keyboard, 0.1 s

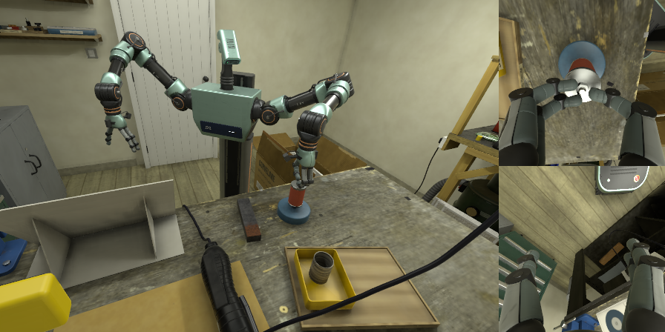R -550 489 928, 0 100 0, 95 0 -30, 126, tips 0 -75 146, 12 74 147, -12 74 147. L 214 483 687, 0 100 0, -22 0 98, 10, tips 0 18 129, 12 -14 132, -12 -6 129. Base. Camera 636, 3 52 85, 100 -6 0

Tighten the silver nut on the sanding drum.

R> a1 L> d1 r8 s1 q1 z26 thumb 0 7 1 index 0 -8 -1 middle 0 -11 0
